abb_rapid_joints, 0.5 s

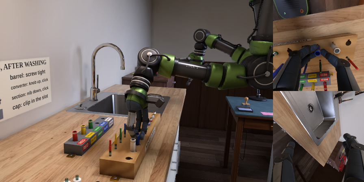R joints 20 -22 137 0 -109 2, 392 -338 201, 67 -27 -70, 64 -26 72, 126, tips 0 -75 146, 12 74 147, -12 74 147. L joints 11 -3 102 -37 -83 -113, 452 356 81, 0 0 -100, 20 98 0, 7, tips 0 13 146, 12 -11 148, -12 -11 147. Torso joints 830. Base. Camera 260 1032 365, 27 -94 -20, -96 -28 2
T_ROB_R: MoveAbsJ [20.1,-22.0,136.5,0.0,-108.6,2.0], vmax, fine, tool0;
T_ROB_R: g_MoveTo 126.1;
T_ROB_R: Set_thumb [0.0,-74.9,145.6];
T_ROB_R: Set_index [11.5,73.7,146.7];
T_ROB_R: Set_middle [-11.5,73.7,146.7];
T_ROB_L: MoveAbsJ [10.7,-2.9,102.5,-36.6,-83.5,-113.2], vmax, fine, tool0;
T_ROB_L: g_MoveTo 7.0;
T_ROB_L: Set_thumb [0.0,12.9,146.0];
T_ROB_L: Set_index [11.5,-10.9,147.7];
T_ROB_L: Set_middle [-11.5,-11.4,147.0];
Set_torso [829.9];
Set_base [0.0,0.0,0.0];

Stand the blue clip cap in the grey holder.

T_ROB_R: Set_index [11.5,73.6,146.8];
T_ROB_R: Set_middle [-11.5,73.6,146.8];
T_ROB_L: MoveAbsJ [10.7,-2.7,105.4,-36.4,-86.0,-115.1], vmax, fine, tool0;
T_ROB_L: g_MoveTo 0.0;
T_ROB_L: Set_thumb [0.0,5.0,143.4];
T_ROB_L: Set_index [11.5,-3.5,145.0];
T_ROB_L: Set_middle [-11.5,-5.5,145.0];
Set_base [0.1,0.0,0.0];
